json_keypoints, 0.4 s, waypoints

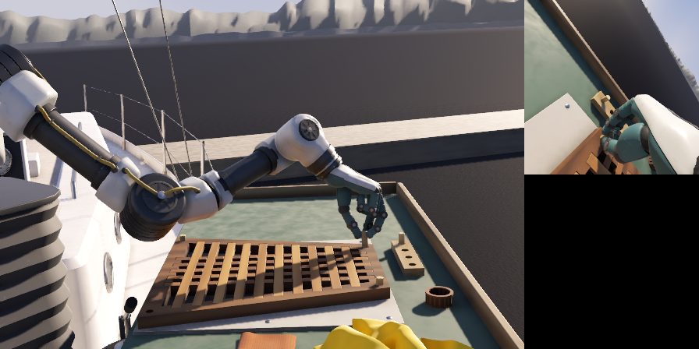R 498 -591 55, -10 -18 -98, 75 -66 5, 3, tips 15 37 124, 23 52 125, 6 57 125, -10 42 56, -22 42 51. Base. Camera -565 -1253 448, 74 64 -21, 64 -77 -5
{"arm": {"points": [509.5, -570.0, 172.2, 489.2, -583.9, 54.3, 506.1, -598.8, 55.3], "thumb": [14.8, 36.6, 123.6], "index": [23.2, 51.7, 124.8], "middle": [5.8, 56.6, 124.9], "ring": [-10.4, 42.4, 56.0], "little": [-21.9, 41.6, 50.8]}, "base": [0.0, 0.0, 0.000]}

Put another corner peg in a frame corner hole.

{"arm": {"points": [491.8, -589.2, 168.5, 485.6, -589.1, 48.3, 500.4, -602.5, 49.2], "thumb": [14.5, 42.7, 121.6], "index": [22.5, 49.3, 123.8], "middle": [5.5, 52.2, 123.2], "ring": [-10.6, 42.6, 55.8], "little": [-21.5, 41.6, 50.7]}, "base": [0.1, 0.0, 0.000]}
